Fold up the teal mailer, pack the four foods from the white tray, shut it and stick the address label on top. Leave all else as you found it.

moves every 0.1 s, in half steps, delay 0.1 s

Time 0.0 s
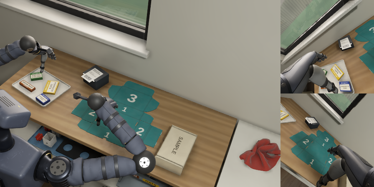C545 R480790501500600500534500594096t515488623i521606624m504606625r487607622l472604602e527775428 L400781576500600500466500406096t515512623i521394624m504394625r487393622l472396602e322771535

hold
R500494500 L500494500
R500480500e500482500 L500480500e500482500
R500464500e500464500 L500464500e500464500
R499452498e500454500 L499450498e500454500
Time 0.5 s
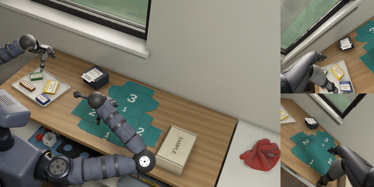C545 R481786501500600500534500594096t515488623i521606624m504606625r487607622l472604602e527771429 L400777577500600500466500406096t515512623i521394624m504394625r487393622l472396602e323767535

R499446498e499452503 L499446498e502452499
R500452500e499456503 L500452500e502456499
R500462500e500462500 L500464500e500462500
R500468500e500464500 L500468500e498464501
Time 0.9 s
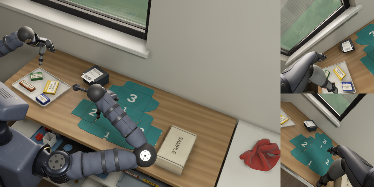C545 R481776501500600500534500594096t515488623i521606624m504606625r487607622l472604602e527762429 L400767576500600500466500406096t515512623i521394624m504394625r487393622l472396602e323758535

R498474501e501466496 L500474500e496468501
hold
hold
hold
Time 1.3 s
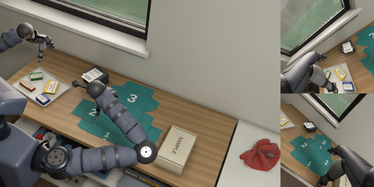C545 R480773501500600500534500594096t515488623i521606624m504606625r487607622l472604602e527757428 L400764576500600500466500406096t515512623i521394624m504394625r487393622l472396602e322754535

hold
hold
hold
Ri499500500m500490500r500497501
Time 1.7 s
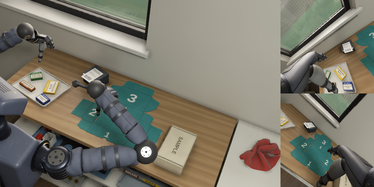C545 R480773501500600500534500594096t515488623i521606624m504606625r487607622l472604602e527757428 L400764576500600500466500406096t515512623i521394624m504394625r487393622l472396602e322754535

Ri497500500m500466493r500476499l501488505
Ri495500500m501446471r501442481l505457504
Ri495500500m502453457r502442455l507438480
Rm501475463r503465451l505452456
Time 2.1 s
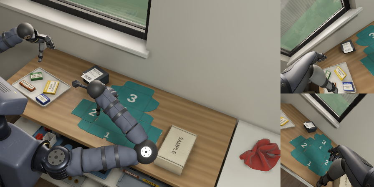C545 R480773501500600500534500594075t515488623i516605624m505551597r489549600l476558604e527757428 L400764576500600500466500406096t515512623i521394624m504394625r487393622l472396602e322754535

Rm501493482l502480459
Rm501498493l500499478
Rm500500495l500502494
Rm500500496r500501496l501501496
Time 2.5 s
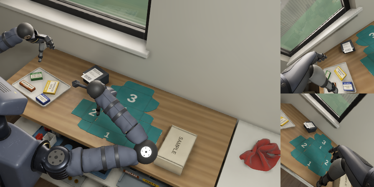C545 R480773501500600500534500594071t515488623i515605624m506543577r490539570l478539562e527757428 L400764576500600500466500406096t515512623i521394624m504394625r487393622l472396602e322754535

hold
Rr500500498
Rr500500499
hold
R500500500t500501500i500499500 Lt500499500i500501500m500502500r500502500l500501501
R501512521502486499500 L504516492500514500500t500495501i500503501r500503500l500502501
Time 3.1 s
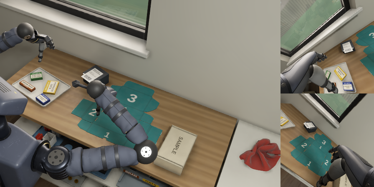C545 R480773501500600500534500594071t515488623i515605624m506544575r490540566l479539559e527757428 L400764576500600500466500406096t515512623i521395624m504394625r488394622l472396602e322754535

R502530550504466499500t500503501i500497501 L513540483500532500500t500497501i500502501m500501500l500501500
R503550579504446499500t500502501i500499501 L521566474498548501500t500495501i500504501m500501500r500504500l500502501
R503564600504432501500t500503501i500497501 L525584468498562501500t500489502i500507501m500503500r500506500l500504502
R502572609507420502500i500498501 L530594463498572501500t500496500i500502500m500505500r500504500l500501501
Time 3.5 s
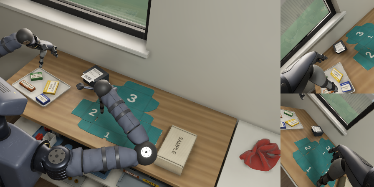C545 R481782516500600502499498600067t515491624i515603625m506544575r490540566l479539559e527764432 L404776571499600500437499422089t515504625i521403627m504396625r488399622l472399604e318763535

R505576610509414501500t500502501i500498501 L531598460500578500500t500498499m500505500r500504500l500501501
R507576603509416503500 L531598458500576500500t500500499i500495498m500505500r500504500l500504502e490556495
R508572594510422505500 L529594461498572501500t500497500i500497498m500505500r500505500l500504502
R509560577508434506500t500505501i500495501m500500499 L525578467498562501500t500497500i500503498m500505500r500504500
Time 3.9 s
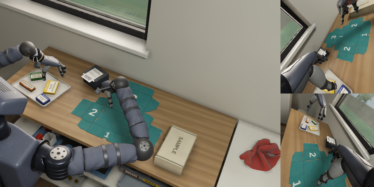C545 R482798538495600506442493581064t515493624i515600626m506544575r490540566l479539559e523773445 L410797563498600500406498467082t515501624i521405627m504403625r488405622l472403606e316775534

R509548558506448504500t500499500i500502500 L519562475500548500500m500505500r500503500l500502501
R505528534504466501500t500508502i500495501r500500499 L510536486500530500500t500492501i500495499m500502500r499500500
R500510513t500524503i500480502m500500497r500500497l500500498 L504514492t499499500i500492499m500501500r500501500l501500500
Rt501540501i502462500l500500497 Lt500495500i500503499m500502500l501502501
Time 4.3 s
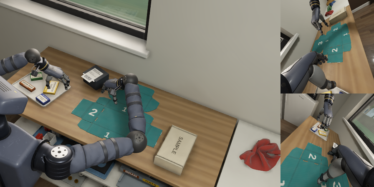C545 R483805547492599506423490563047t515503627i515587628m506544573r490540565l479539559e519778455 L413806559498600500400498491076t515495625i521401626m504407625r487407622l472404607e319781534

Rt501537498i502467497m500500497r500500497l501500497 Lt500483499i500515500m500505500l500502501
Ri502483496m500500497r500500497l501501497 Lt502469496i500520499m500509499
Rt499464498i498541499m500500503r500500503l500500503 Lt500508500i500498499m500499500
Rt499473501i498534503m500500503r500500502l500500502
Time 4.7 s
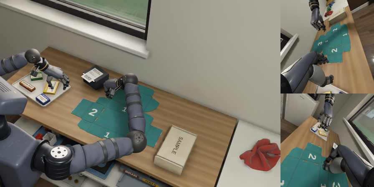C545 R483804547492599507423490563008t515529627i517562628m506544570r490540563l479539556e519778455 L413806559498600500400498490046t516477624i521418626m504413625r488408622l472406608e318781534

R500500500t499467498i498537498m500500504r500500503l500500503
Rt501500500i500503500m500500499r500501500l500501500
Rt501518499i501483500m500500497r500500497l500500498 B500500499
Rt501527499i501474500 B500500495
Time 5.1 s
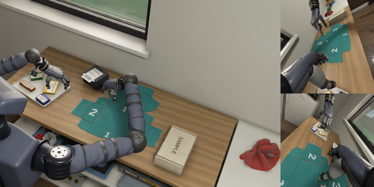C545 R483804547492599507423490563037t515511627i516584629m506544572r490540564l479540558e519778455 L413806559498600500401498490074t515498625i521409626m504409625r488408622l472406608e318781534

Rt499484498i499516497m500499500r499500500l501500500 B500500487
Ri499526497m500500502r500500502l500500502 B500500478
R503500497t500476498r500500502 L504500499 B500500469
Rm500501503r500500502l500500502 B500500461
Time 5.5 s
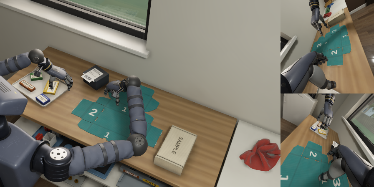C545 R490804541493599507427490568058t515497625i515598626m506543572r490540564l479539558e520778447 L421806557498600500400498496074t515498625i521409626m504409625r488408622l472406608e325781538

Rm500500502 B500500454
L501498497 B500500447
R501500497 B500500441
B500500435
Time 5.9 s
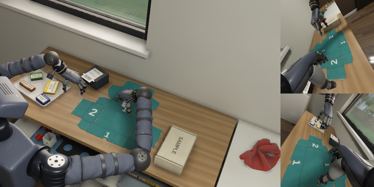C545 R508805523494599508438490578061t515495625i515599625m506544574r490540566l479539559e523778426 L442806550498600500401498511074t515498625i521409626m504409625r488408622l472406608e344781546

L502500499 B500500430
B500500426
B500500422
B500500419
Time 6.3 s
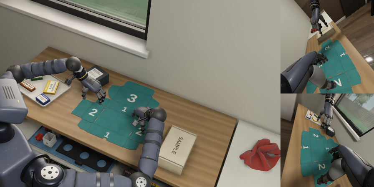C545 R527805495496599509457490590061t515495625i515599625m506544574r490540566l479539559e521778396 L469806535498600501405498532074t515498625i521409626m504409625r488408622l472406608e373781552

R499498498 B500500417
B500500416
L499498498 B500500415
B500500415
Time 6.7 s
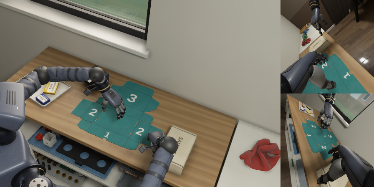C545 R541805458498599510480490597061t515495625i515599625m506543574r490540566l479539559e511778364 L495806512498600501416498555074t515498625i521409626m504409625r488408622l472406608e406781552

R500500500 B500500417
B500500419
B500500422
B500500426
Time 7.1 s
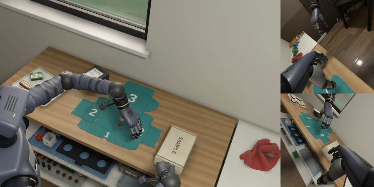C545 R546805419501599510504490599061t515495625i515599625m506543574r490540566l479539559e494778336 L514805483499600501432498573074t515498625i521409626m504409625r488408622l472406608e437780543

B500500431
B500500436
L499500503 B500500442
B500500449
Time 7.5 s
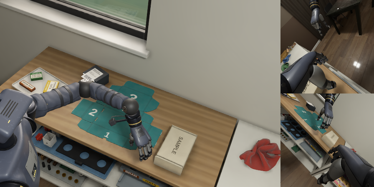C545 R543805389503599510523490597061t515495625i515599625m506543574r490540566l479539559e476778317 L523805457499600502447498585074t515498625i521409626m504409625r488408622l472406608e460780531

R499498503 B500500456
B500500464
B500500471
R501500502 L499500503 B500500480
